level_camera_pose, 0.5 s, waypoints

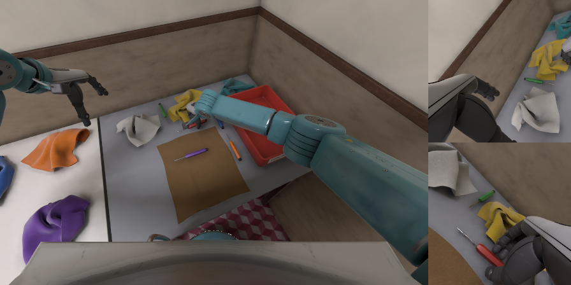R -77 540 443, 0 100 1, -47 -1 88, 23, tips 14 28 124, 21 66 126, 4 66 125. L -335 334 338, 0 100 0, 0 0 -100, 96, tips 15 12 123, 21 -106 124, 4 -106 125. Base. Head 0 57. Camera 555, 0 84 54, 100 0 0
R481635361500600501453499588023t500500500i500500500m500500500 L416584334500600500500500400096t500500500i500500500m500500500 B500500500 E500500

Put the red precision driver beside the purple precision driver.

R481635361500600501453499588015t501506501i500494500m500495500
